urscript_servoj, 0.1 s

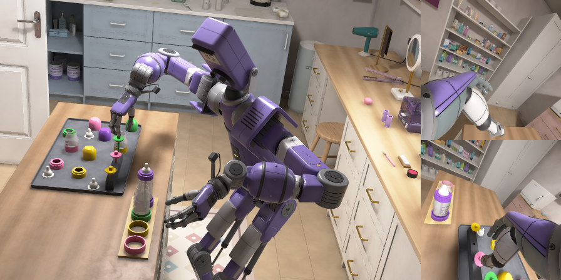R joints 130 88 -94 138 81 -64 30, 397 -246 192, 0 0 -100, 92 40 0, 44, tips 15 17 125, 24 76 125, 6 77 125, -10 40 66. L joints -24 79 50 132 24 -53 142, 512 380 258, 82 -40 -42, -44 -90 0, 80, tips 15 1 124, 24 -95 126, 6 -94 126, -10 -40 66. Torso joints 438. Base. Camera 1128 1507 1155, -48 -75 -46, -86 49 10
servoj([2.2651, 1.5352, -1.6440, 2.4039, 1.4053, -1.1086, 0.5249]) # right
rq_move(137) # right
set_thumb([0.015, 0.017, 0.125]) # right
set_index([0.024, 0.076, 0.125]) # right
set_middle([0.006, 0.077, 0.125]) # right
set_ring([-0.010, 0.040, 0.066]) # right
servoj([-0.4103, 1.3842, 0.8660, 2.3111, 0.4248, -0.9283, 2.4737]) # left
rq_move(42) # left
set_thumb([0.015, 0.001, 0.124]) # left
set_index([0.024, -0.095, 0.126]) # left
set_middle([0.006, -0.094, 0.126]) # left
set_ring([-0.010, -0.040, 0.066]) # left
set_torso([0.438])
set_base([0.000, 0.000, 0.0000])

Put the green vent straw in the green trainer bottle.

servoj([2.2259, 1.6727, -1.6408, 2.3631, 1.4505, -1.0708, 0.3523]) # right
rq_move(136) # right
set_index([0.024, 0.075, 0.125]) # right
servoj([-0.4102, 1.3854, 0.8655, 2.3109, 0.4241, -0.9300, 2.4751]) # left
rq_move(41) # left
set_index([0.024, -0.095, 0.125]) # left
set_middle([0.006, -0.095, 0.125]) # left
set_ring([-0.010, -0.040, 0.065]) # left
